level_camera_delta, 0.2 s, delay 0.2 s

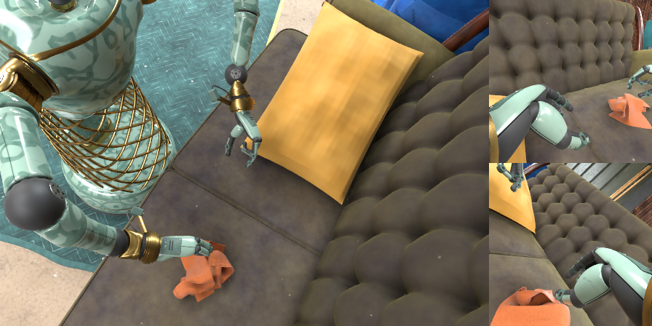R -2 797 133, 50 87 -2, 87 -50 -4, 14, tips 13 21 104, 13 57 105, 5 37 62. L 77 771 358, -32 70 -64, -82 14 56, 29, tips 13 -11 104, 13 -67 105, 5 -37 63. Camera 1317, 11 91 41, 99 -12 0

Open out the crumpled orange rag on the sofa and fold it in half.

R499509500500500500501t500500500i500500500m500500500 L501509499t500500500i499500500m500500500
